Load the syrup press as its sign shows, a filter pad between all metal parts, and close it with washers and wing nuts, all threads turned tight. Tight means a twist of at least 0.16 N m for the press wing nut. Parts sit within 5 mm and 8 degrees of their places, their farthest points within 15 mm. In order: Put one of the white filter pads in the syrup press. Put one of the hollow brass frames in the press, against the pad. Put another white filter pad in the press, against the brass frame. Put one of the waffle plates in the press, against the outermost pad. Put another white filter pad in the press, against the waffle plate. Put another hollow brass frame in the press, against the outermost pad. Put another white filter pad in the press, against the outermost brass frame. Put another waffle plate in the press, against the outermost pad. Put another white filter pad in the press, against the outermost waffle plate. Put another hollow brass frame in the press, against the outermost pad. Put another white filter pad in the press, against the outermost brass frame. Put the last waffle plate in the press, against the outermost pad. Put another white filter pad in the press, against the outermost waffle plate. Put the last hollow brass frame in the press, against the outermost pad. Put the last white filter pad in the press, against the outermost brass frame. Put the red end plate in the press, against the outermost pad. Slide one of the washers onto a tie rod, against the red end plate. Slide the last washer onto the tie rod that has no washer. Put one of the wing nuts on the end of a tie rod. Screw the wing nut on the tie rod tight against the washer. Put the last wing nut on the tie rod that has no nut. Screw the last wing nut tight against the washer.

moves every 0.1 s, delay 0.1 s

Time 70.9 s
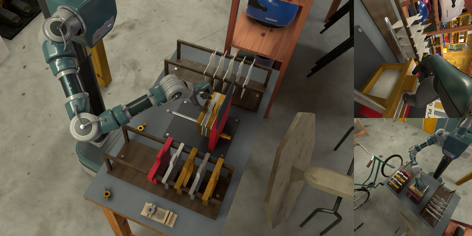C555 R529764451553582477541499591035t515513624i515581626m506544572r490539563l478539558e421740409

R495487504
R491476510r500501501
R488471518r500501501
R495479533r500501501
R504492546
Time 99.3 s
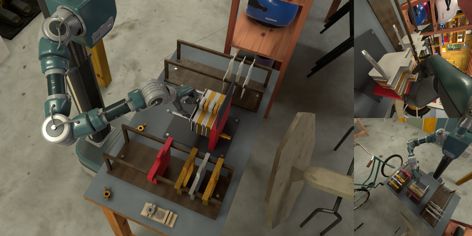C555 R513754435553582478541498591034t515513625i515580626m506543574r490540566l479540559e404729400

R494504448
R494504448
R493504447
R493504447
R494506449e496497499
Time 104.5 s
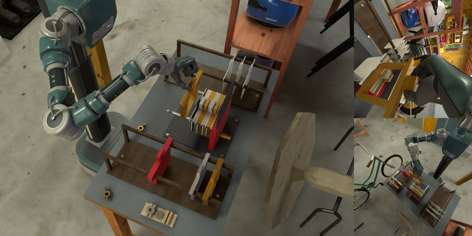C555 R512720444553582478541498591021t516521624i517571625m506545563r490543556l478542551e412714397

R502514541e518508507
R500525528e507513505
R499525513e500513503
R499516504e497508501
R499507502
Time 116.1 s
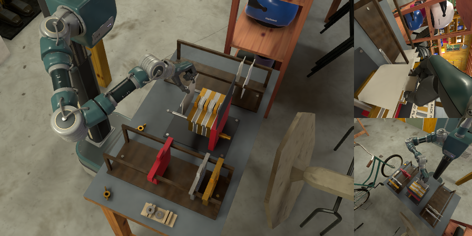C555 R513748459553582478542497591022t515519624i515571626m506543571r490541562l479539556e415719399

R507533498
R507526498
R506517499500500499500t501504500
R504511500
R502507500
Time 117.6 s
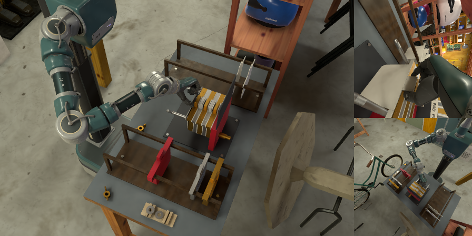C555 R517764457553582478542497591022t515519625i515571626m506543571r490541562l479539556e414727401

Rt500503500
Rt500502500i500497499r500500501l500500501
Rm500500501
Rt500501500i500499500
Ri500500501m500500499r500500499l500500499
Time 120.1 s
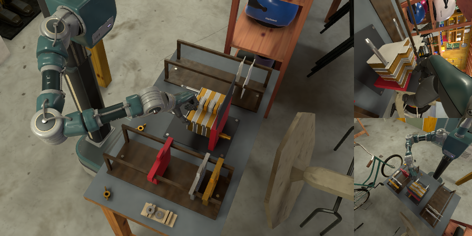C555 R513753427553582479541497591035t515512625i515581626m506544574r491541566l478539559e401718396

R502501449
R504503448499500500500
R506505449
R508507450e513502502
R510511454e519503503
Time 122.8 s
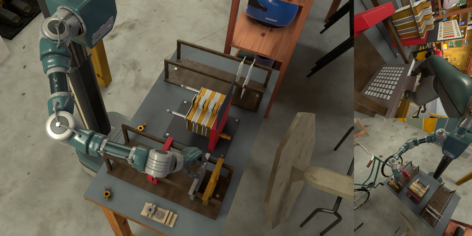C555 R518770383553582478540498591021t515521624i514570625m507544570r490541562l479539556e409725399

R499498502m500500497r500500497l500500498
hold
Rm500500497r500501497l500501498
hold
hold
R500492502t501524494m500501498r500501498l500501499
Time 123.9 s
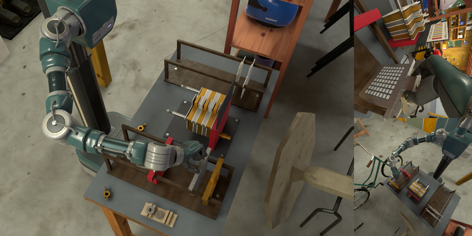C555 R518756383553582478540498591021t516521624i514570625m507545563r490542556l478541551e408721398

R500443502
R500443502t500523494i504477493r500501500l500501499
R500443502
R498445506
R494455520e498482498
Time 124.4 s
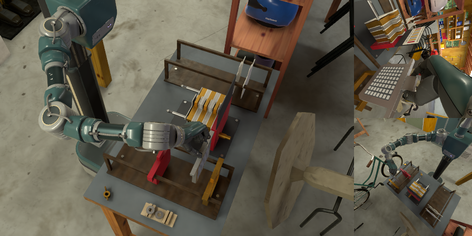C555 R518728383553582478541498591021t515521624i515570626m507545563r490543556l478542551e410709396

R490467535e488488497
R487483547501500500500e483497497
R487493553e484499497
R489499556
R491499556
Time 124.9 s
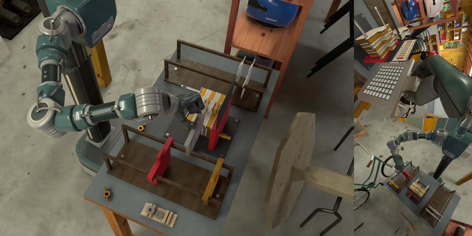C555 R513717403553582478541498591021t515521624i515570626m507545563r490543556l478542551e404703395

R493498556t500524493i503476492
R494499557
R495498557
R494498556e509497501
R494498556e513494502
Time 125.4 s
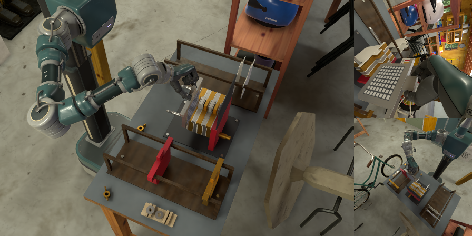C555 R511717432553582478541498591021t515521624i515570625m507545563r490543556l478542551e404703394

R494499556e517495503
R494503555e520497504
R494510550501499501500e520501505
R496523535e513508504
R497533518
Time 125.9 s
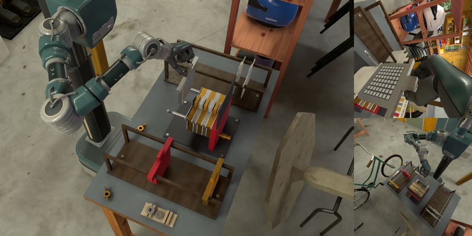C555 R509720459553582478541498591021t515521624i515570625m507545563r490543556l478542551e414701396

R498531507
R498519502
R499507502
hold
hold
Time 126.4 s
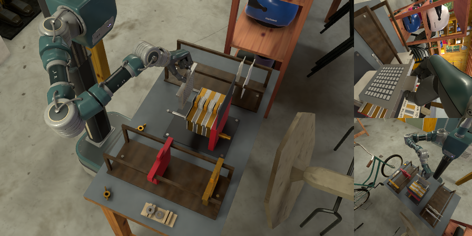C555 R509732461553582478541498591021t515521624i515570625m507545563r490543556l478542551e414707397

hold
hold
hold
R499504502499500500500
R500510503498501500500
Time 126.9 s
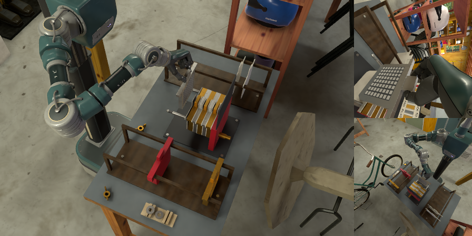C555 R509732461553582478541498591021t515521624i515570625m507545563r490543556l478542551e414707397

R501518502
R501524501
R501533500
R502539500
R503542500
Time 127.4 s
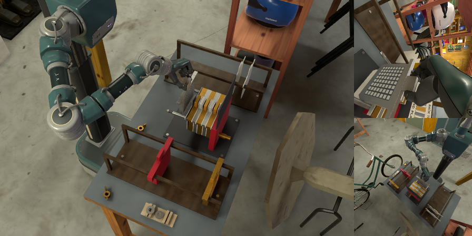C555 R510745460552582477542499591021t515521624i515570625m507545563r490543556l478542551e414713397

R503541500t499523494
R506531499e500512503
R509520497e503505502
R510508497
R508503498
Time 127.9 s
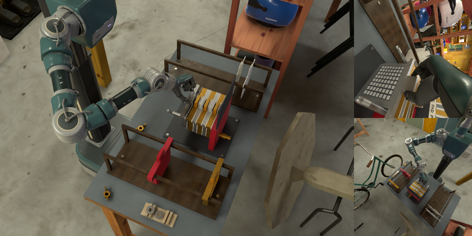C555 R514762459552582476542499591021t514521624i515570625m507545563r490543556l478542551e413721399

R504501499
R501503501
R499502502
hold
hold
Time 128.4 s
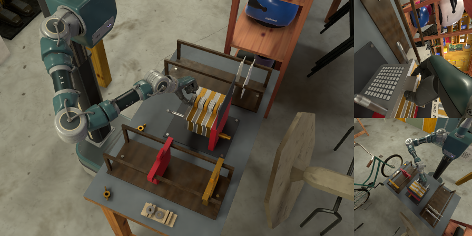C555 R515764458552582476542499591021t514521624i515570625m507545563r490543556l478542551e415722400

hold
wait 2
R500499502
hold
hold
R500501502t500518496i503482495
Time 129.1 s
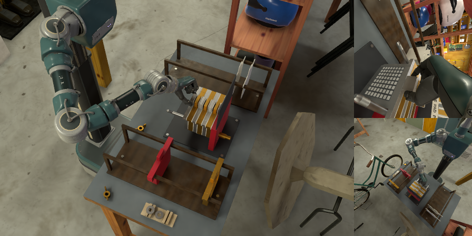C555 R516764458552582476542499591021t514521624i515570625m507545563r490543556l478542551e415722400

Rt500506499i501494499
Rt500499500i500501500
Rt500499500i500501500
Rt500498500i500502500
R499500501t500498500i500502500
Rt500495500i500506500m500499502r500499501l500499501
Rt500494500i500508500m500499505r500498504l501497503
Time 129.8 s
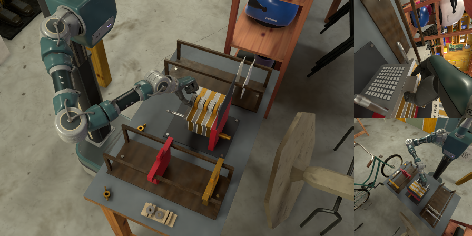C555 R516765458552582476542499591027t514517624i515573626m507545563r490543556l478542551e415722400

Rm500498507l501497504
Rt501498500m500499507r500499507l501499505
Rm500500506l501500503
Rr500500504
R499499502r500500502l500500502
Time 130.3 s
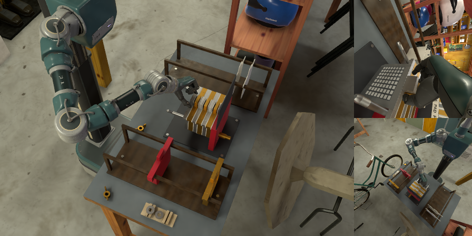C555 R516764458552582476542499591034t515512624i515581626m507543573r490541564l479539556e415722400

R498495502r500500502
R495488504l500500502
R492476507
R492470511l500500501
R508476521
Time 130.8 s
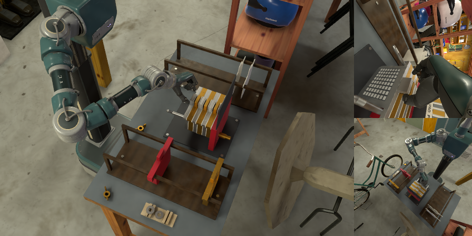C555 R513758459553582476542499591035t515512624i515581626m507543574r490541566l479539559e414720399

R526490530
R538499535500499500500
R540503535
R539503534e543503526
R538503534e541501528
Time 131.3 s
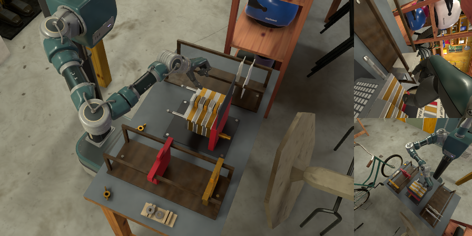C555 R529754475552582477541499591035t515512624i515581626m507543574r490541566l478539559e433721407

R539503534e539501530
R539503534
R540503534
R539504534501500499500
R539504534
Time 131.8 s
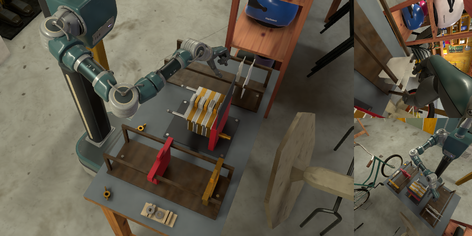C555 R550756492552582477541499591035t515512624i515581626m507543574r490541566l478539559e454721423

R539504533
R536508531e525495542
R531514526e520492537
R520520516e512497526
R509524507e504507515
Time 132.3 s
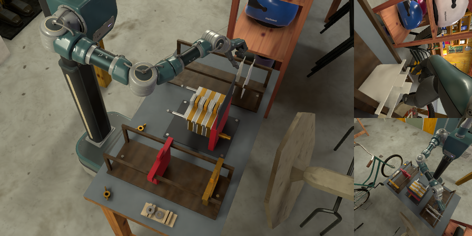C555 R569761507552583478541498591035t515512624i515581626m507543574r490541566l478539559e468719444

R501522501500500499500
R498516500
R498508501
hold
R499500501
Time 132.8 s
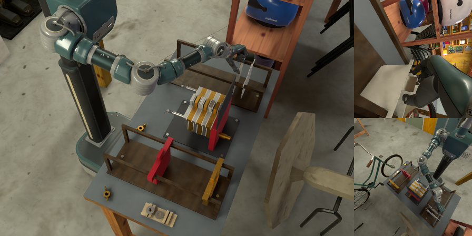C555 R570770508553582478541498591035t515512624i515581626m507543574r490541566l478539559e469722448

hold
hold
hold
R499499500
R498499500
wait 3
R498499500t500505500i500495500
R496499500
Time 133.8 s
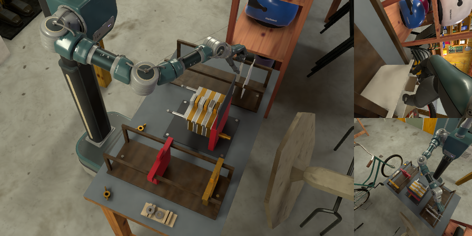C555 R570770508553582478541498591034t515512624i515581626m507543574r490541566l478539559e469723448

Rt500505500i500495500
Rt500504500i500494500
Rt500504500
Rt500504500
Rt500502499i501496499
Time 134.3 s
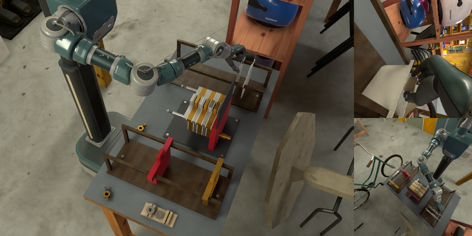C555 R569769508553582478541498591024t515519625i515573626m507543574r490541566l478539559e469723447

Rm500500499r500500498l501500499
R499498501t500502499i500495499m500500498r500500497l501500498
R499493501t500504500i500497500m500500497
R499486501
R499473500r500500499l500500499
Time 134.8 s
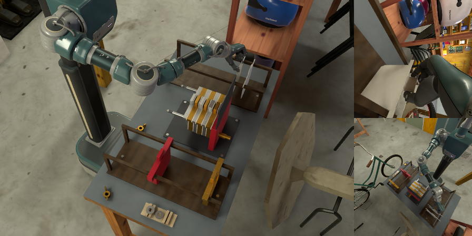C555 R569768508553582478541498591023t515519624i515571625m507544571r490540564l479539557e469722447

R499461500e504477495
R499451500e506462494
R499448500e504462495
R499446500e503466498
R499446501e503462499
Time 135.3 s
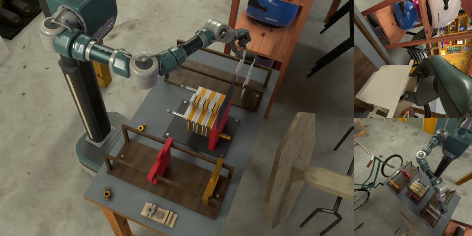C555 R569745507553582478541498591023t515520624i515572626m507543571r490540563l479539557e471708444

R499446501e500459501
R497447499e499470501
R486456491e494483489
R474466481e486489473
R463482472e479494461
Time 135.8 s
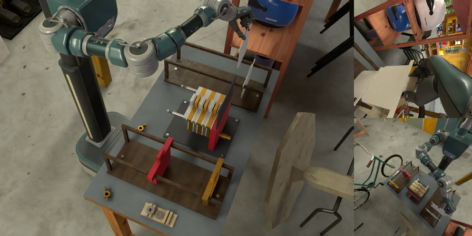C555 R565719505553582478541498591023t515520624i515572626m507543571r490540563l479539557e470692443

R458494469
R456500468
R456502469
R456502469
R456502470e462501464
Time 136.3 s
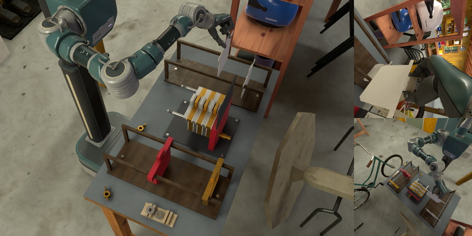C555 R544716489554581478541497591023t515520624i515572626m507543571r490540563l479539557e455691421

R456501469
R456500469
R457501470
R457502470t501503500
R458506470
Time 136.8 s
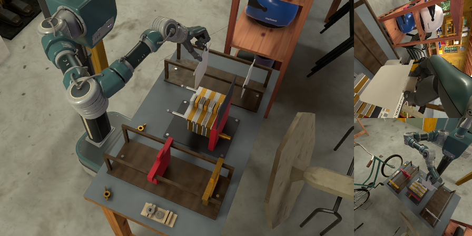C555 R521716472554581478541498591023t515520624i515572626m507543571r490540563l479539557e433692404

R461513473500500501500
R474526483
R487535493e479514493
R497531499500500501500
R499520501
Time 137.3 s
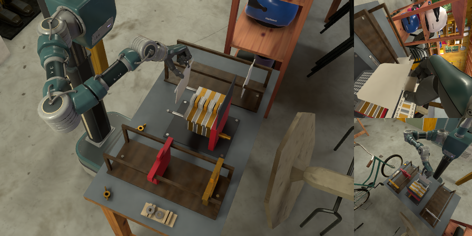C555 R507728462553582478541498591023t516520625i515571626m507543571r490540563l479539557e413699396

R499509502
hold
hold
hold
hold
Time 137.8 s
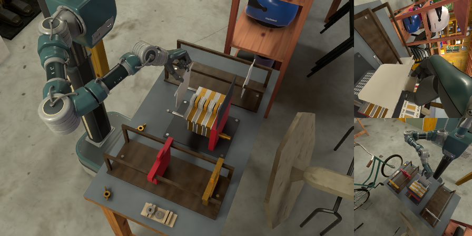C555 R507732462553582478541498591023t516520625i515571626m507543571r490540563l479539557e412701396

hold
R500500502
R501500502
hold
R500500502
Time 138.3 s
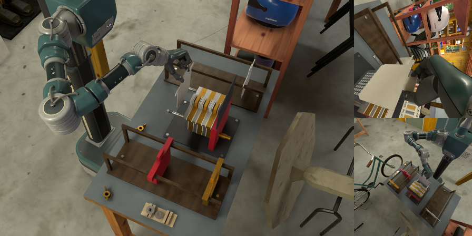C555 R507732462553582478541498591023t516520625i515571626m507543571r490540563l479539557e413701396

hold
hold
R500504503
R500509503499500500500
R501516502
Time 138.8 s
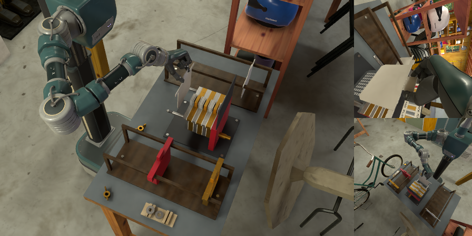C555 R507733462553582478541498591023t516520625i515571626m507543571r490540563l479539557e413701396

R501522501
R502529500
R503535500
R504539500
R505539500
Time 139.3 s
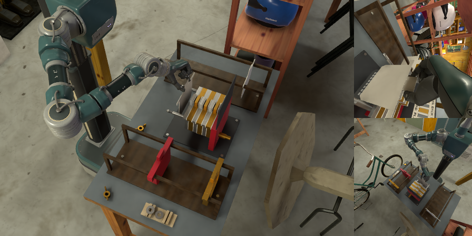C555 R509748461553582477541499591023t516520625i515571626m507543571r490540563l479539557e413708396

R505533499
R505526498
R505517498
R504511499
R502507501
